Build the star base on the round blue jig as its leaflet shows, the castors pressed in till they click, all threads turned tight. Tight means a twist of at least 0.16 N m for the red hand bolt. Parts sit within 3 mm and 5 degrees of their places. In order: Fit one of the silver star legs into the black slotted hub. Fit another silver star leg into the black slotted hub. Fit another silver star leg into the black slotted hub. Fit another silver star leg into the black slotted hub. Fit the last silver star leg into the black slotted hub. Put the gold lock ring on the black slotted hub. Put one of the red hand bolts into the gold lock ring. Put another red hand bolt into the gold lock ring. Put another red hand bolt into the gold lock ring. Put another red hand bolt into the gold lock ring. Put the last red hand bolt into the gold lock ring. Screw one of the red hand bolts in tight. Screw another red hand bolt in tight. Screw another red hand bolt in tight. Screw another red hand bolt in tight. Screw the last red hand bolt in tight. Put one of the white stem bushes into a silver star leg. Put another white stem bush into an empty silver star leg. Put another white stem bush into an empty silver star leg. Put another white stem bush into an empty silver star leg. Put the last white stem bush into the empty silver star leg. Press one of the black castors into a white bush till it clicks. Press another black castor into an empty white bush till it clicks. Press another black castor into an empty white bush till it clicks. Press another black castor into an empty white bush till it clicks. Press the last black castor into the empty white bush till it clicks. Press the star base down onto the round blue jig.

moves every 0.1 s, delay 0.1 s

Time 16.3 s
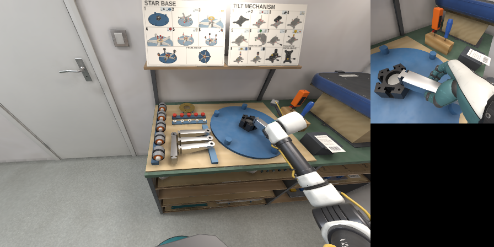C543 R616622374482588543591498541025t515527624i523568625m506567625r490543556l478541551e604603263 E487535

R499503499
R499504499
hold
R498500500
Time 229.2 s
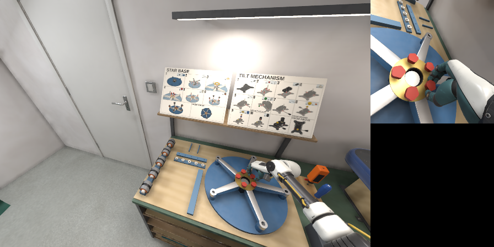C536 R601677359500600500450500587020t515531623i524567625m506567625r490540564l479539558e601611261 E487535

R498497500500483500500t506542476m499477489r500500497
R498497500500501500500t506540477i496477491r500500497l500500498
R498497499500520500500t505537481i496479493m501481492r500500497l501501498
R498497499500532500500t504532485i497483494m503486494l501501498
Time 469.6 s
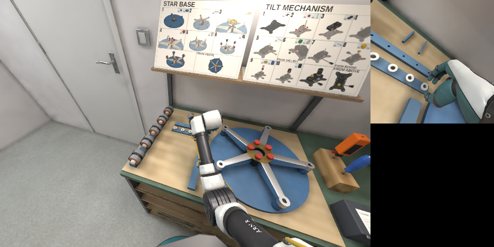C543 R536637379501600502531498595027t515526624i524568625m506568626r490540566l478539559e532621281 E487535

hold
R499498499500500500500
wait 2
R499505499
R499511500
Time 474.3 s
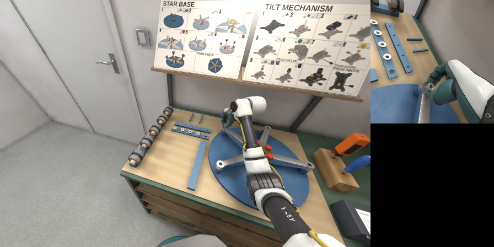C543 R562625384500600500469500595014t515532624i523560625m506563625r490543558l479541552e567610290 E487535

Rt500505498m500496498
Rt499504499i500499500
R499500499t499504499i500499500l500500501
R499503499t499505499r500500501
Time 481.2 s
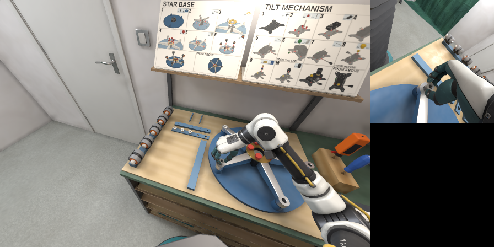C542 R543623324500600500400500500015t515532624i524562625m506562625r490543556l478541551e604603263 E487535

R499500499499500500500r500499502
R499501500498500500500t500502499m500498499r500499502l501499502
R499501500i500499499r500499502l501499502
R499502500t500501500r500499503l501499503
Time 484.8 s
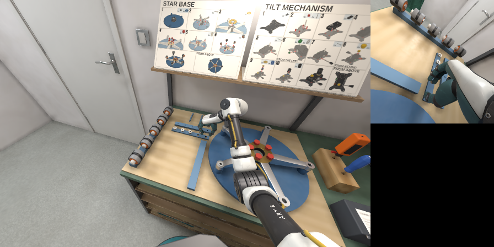C543 R531632374498600499408498540028t515526624i523568625m506568625r490540566l479539560e557611292 E487535

R454510530502515500500
R461509523502513500500
R472506516502509500500
R485502508502505500500
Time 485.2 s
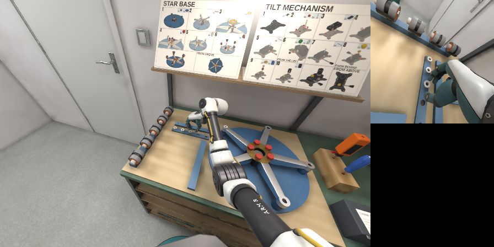C543 R515636385497600501418498557028t515526624i523568625m506568625r490540566l479539560e539607297 E487535

hold
hold
hold
R500505499500500499500
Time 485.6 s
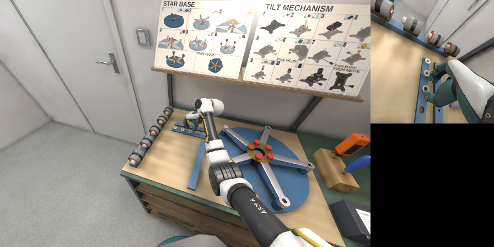C543 R512637387497600502419497559028t515526624i523568625m506568625r490540566l479539560e536607297 E487535

R500511499
R500515498
R500513498
R500508498
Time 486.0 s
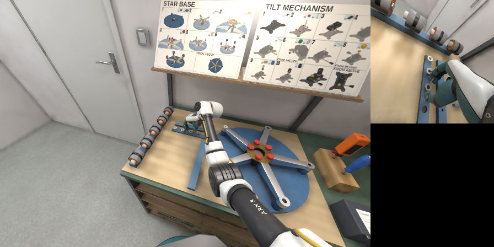C543 R513641387498600501419498559028t515526624i523568625m506568625r490540566l479539560e536607296 E487535

hold
hold
Rt500505500i500495500m500496500
hold
Rt500505500i500495500m500496500
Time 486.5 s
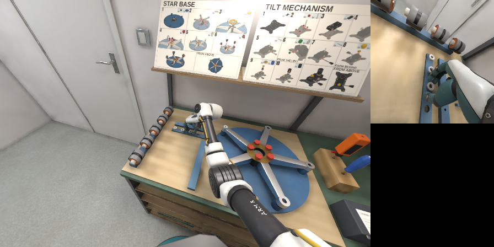C543 R513643387498600502419498559026t515527624i523567625m506567625r490540566l479539560e536608296 E487535

Rt500504499i500498499
Rt501516495i499492497m500493497r500500498l500500498
Rt502523491i499488496m500489495r500500497
R499496499t502522491m500489495l501500497
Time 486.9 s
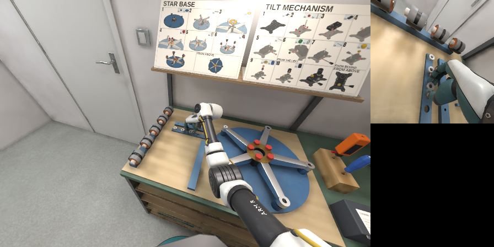C543 R513643387498600502419498559015t515533624i523562625m506563625r490540565l479539559e536608296 E487535

R499488499t503522491i498488496m500489495r500500497
R500477499500501500500t502521492r500500497l501501497
R505467499500502500500t502519493m499489496
R512464498500504500500t502517494i498490497m499491497r499500497l500500498
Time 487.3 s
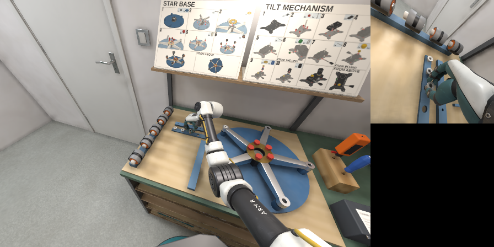C543 R513639387498600502419498559013t515534623i524562625m507563624r491540561l479539556e536607296 E487535

R530474498500509500500t501514496i498492498m499493498l500500498
R546487498500515500500t501512496i499493498m500494498r500501497l500500498
R556491497499518500500t501509497i499494498m500495498r500501498l500501498
R556485497500518500500t501507498i499496499m500497499r500501498
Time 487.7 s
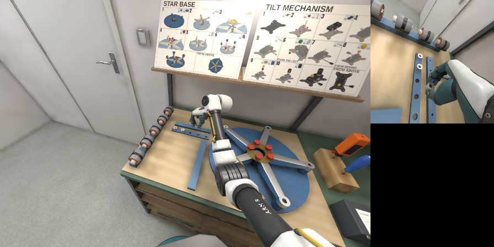C543 R524629386498600502427498569014t515534624i523562625m506563625r490540558l479540553e543608296 E487535

R555481497500518499500t500505499i499497499r500501499l500501499
R554480497500518499500t500506498i499496499l500501499
R555481498499518500500r499501499
R556483498499518500500t501508498i500495499m500496499r499501499
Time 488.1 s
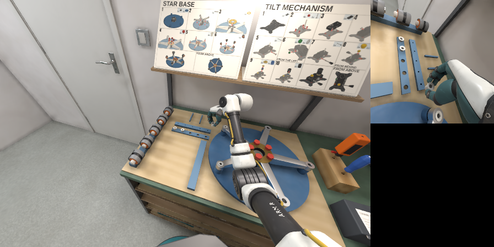C543 R547623385499600502447498585015t515532624i523562625m506563625r490542557l478541551e558609294 E487535

R557489497500518499500t501510497i499494498m500495498r500501499
R557495497500518499500t501513497i499493498m500494498
R558498497500519500500t501512497i499494498r500501500
R559498498500519500500t501511497m500495498
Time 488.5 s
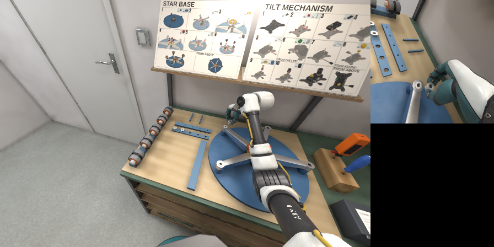C543 R570619385500600501471499596014t515533624i523561625m506562625r490542556l478542551e573606291 E487535

R558499497499519499500t501508498i499496499m500496499
R557499497499519499500t500506498i499497499m500497499
R558499497500519500500t500504499i500498499m501498499r500500501l500500501
R558498497500519500500t500503499m501499499r500499502
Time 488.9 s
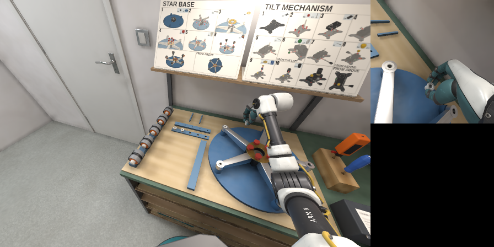C543 R594619384500600500497500600015t515533624i523562625m506563625r490543556l478542551e585602287 E487535

R558498497500519499500t500502500i500498500r500499503l501499502
R554499498500518499500t500504499m500498499l501499502
R540504498500513499500t501508498i499497499m499496499r500500501
R525508498500508500500t501506498m499497499r500500499l500500499
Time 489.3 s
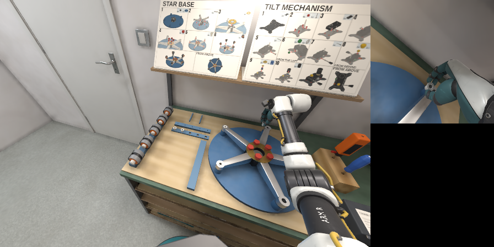C543 R618620383500600500524500597016t515531624i524562625m507563625r490542559l479541553e591596286 E487535

R511505498500504499500t501504499i499498499m500498500r500500499l500500499
hold
Rt501507498i499496499m500497499
R498498499501500500500t501508498m500496498r500501499
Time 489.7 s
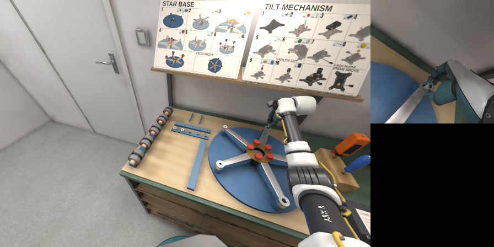C543 R625622383500600500531500595016t515532624i523562625m506563625r490542558l478541553e592595287 E487535

Rl500501499
Rm500497499r500501498
R499499499t500508498l500501499
R498500500
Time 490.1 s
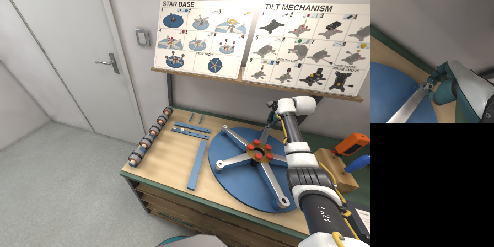C543 R625622383500600500531500595015t516532624i523562625m506562625r490543557l478541552e592595287 E487535

R498502500
Rt500506498
R499502499i500497499
R499502498t500505499r500500501
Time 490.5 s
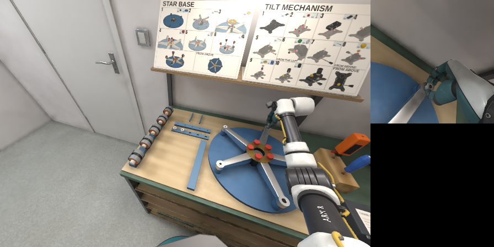C543 R625623384500600500531500595015t515532624i523562625m506563625r490543556l478542551e591595287 E487535

R499502498t500507499
Rt501509498i499496499m500496498
Rr499500499
Rt500506498i499497499m500497499
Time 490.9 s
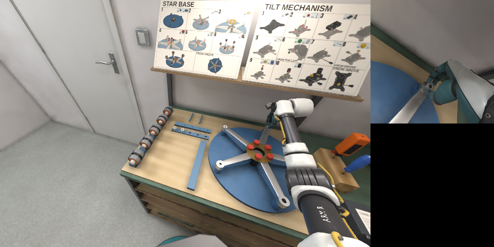C543 R625625384500600500531500595015t515532624i524562625m506563625r490543557l478542551e591596287 E487535

Rt500504499i500498500m500498500r500499500l501499501
Rt500503499m500499500r500499502l501499502
Rr500499503
Rt500502499i500498499r500499503l500499502
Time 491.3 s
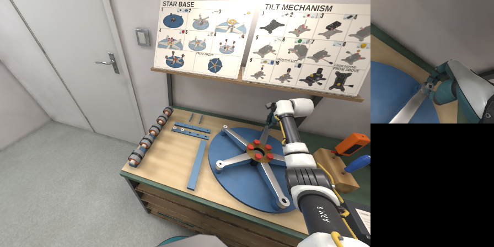C543 R625625384500600500531500595016t515532624i524562626m506563625r490542557l478541552e591596287 E487535

R499497498i500499499l500499502
Rt500502500r500499502l501499502
Rt501505499i499498500m500498499r500500502l501500502
Rt501509498i499496499m500496498r500501500l501501500
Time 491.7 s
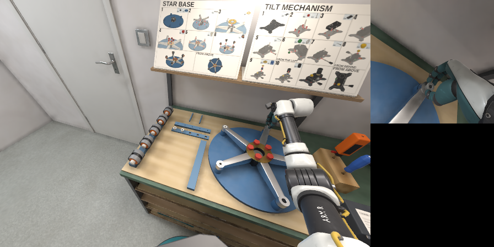C543 R625625384500600500531500595016t515531624i524562625m506563625r490541560l478540555e591596286 E487535

Rt501511497i499495499m500495498r500501498l500501498
R499498498t501507498i499496499m500497499
R499501498t500506498i499497499r500501497l500500498
R499503498t500504499m500498499
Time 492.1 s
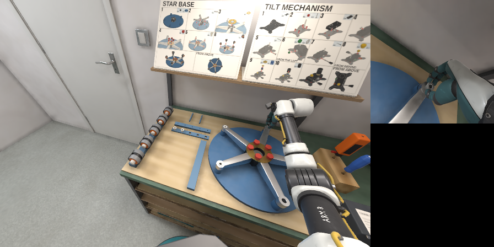C543 R625625384500600500531500595015t515532624i524562625m506562625r490542560l478541554e591596286 E487535

R499505499i500498499r500500499
R499505499t500503500m500499500
Rt500501500i500499500
Rt500499499i500501500m500501500
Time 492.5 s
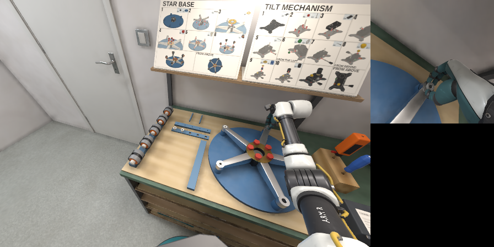C543 R625627384500600500531500595016t515531624i524562625m506563625r490542558l478540553e591597286 E487535

Rt500498499i500504500m500503500
Rt500496500i500506500m500505500
Rt500495500i500508500m500506500r500500502l500500503
Ri500507501m500506501
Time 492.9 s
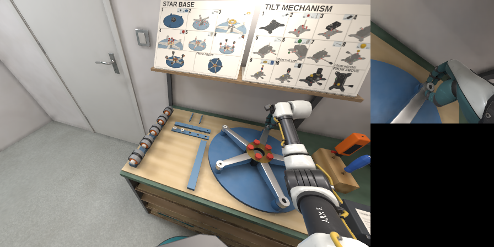C543 R625627384500600501531499595020t515529624i524564625m506565625r490542558l478540553e591597286 E487535

Rt500498500i500503501m500506501r500497504l500499502
R499497498t500501500i500501500m500503501r500498506l501499505
R496490498500499500500t501507499i500497499m500499500l501499503
R490482499500498500500t501514497i499494498m500492498r500501500l501500500
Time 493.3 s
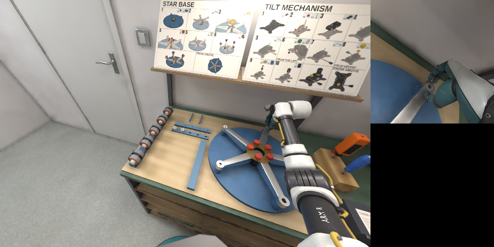C543 R625627384500600500531500595030t515525624i524570626m506571625r490540563l478539557e591597286 E487535

R471483500500494500500t500498500i500498500m500498500r500500501l500500501
R452491501500490500500t500503500i500498500m500498500r500501500l500500501
R442497501500488500500t499492502i501502501m500503501r500500502l500500502
R441497502501487500500
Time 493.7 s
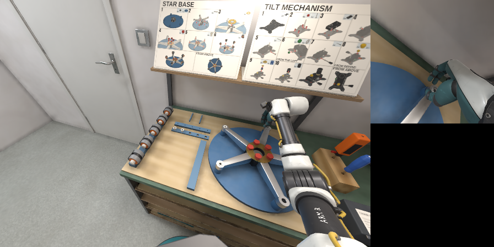C543 R614623384500600500524500597021t515531623i523566625m506566624r490540565l479539559e589599286 E487535

R442497502500487500500
R442497502500487501500
R440496502500487501500
R441497501501487500500
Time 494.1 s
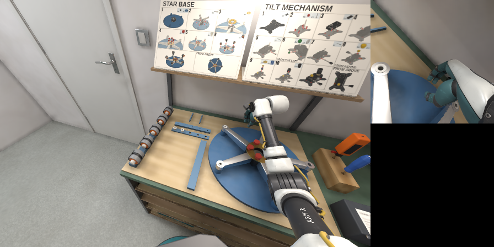C543 R590622385500600501506499600027t515526624i524568625m506568625r490540566l479539560e580605288 E487535

R441497501501487500500
R441498502500487500500
R441501502500487500500
R441505502500487500500
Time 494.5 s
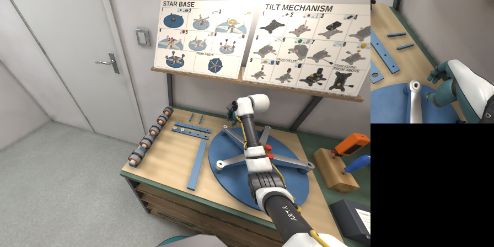C543 R567622387500600501488499599027t515526624i524568625m506568625r490540566l479539560e566609291 E487535

R442509501501488500500
R443510502501488501500
R443513502500488501500
R442513502500487500500
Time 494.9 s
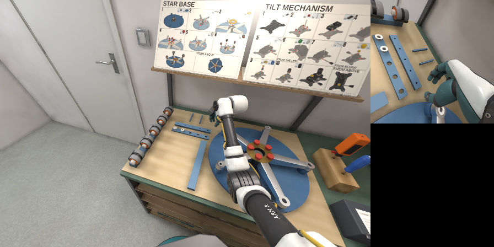C543 R543626388500600502470498595027t515526624i524568625m506568625r490540566l479539560e550612293 E487535

R443513501501488500500
R442512501501488500500
R443512501500488500500
R446511502500488500500
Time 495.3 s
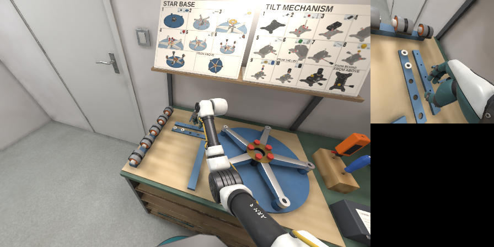C543 R520632389499600502454498589027t515526624i524568625m506568625r490540566l479539560e534611293 E487535

R457509501501490501500
R470506500501493501500
R484502499
R494499499
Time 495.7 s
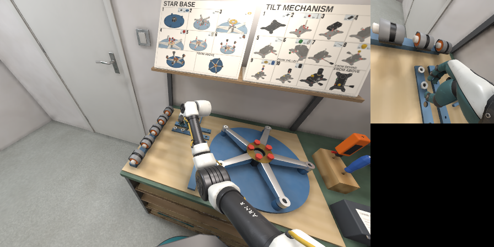C543 R502636390498600502442497581027t515526624i524568625m506568625r490540566l479539560e525607294 E487535

hold
hold
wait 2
R500498500
hold
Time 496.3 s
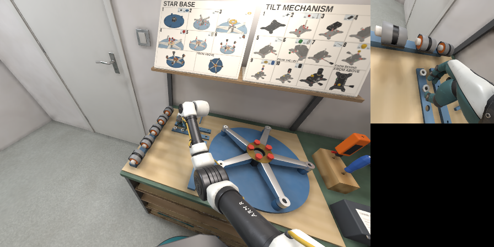C543 R500637390498600502441497581027t515526624i524568625m506568625r490540566l479539560e524607294 E487535

hold
R500499499
hold
hold
R499504499
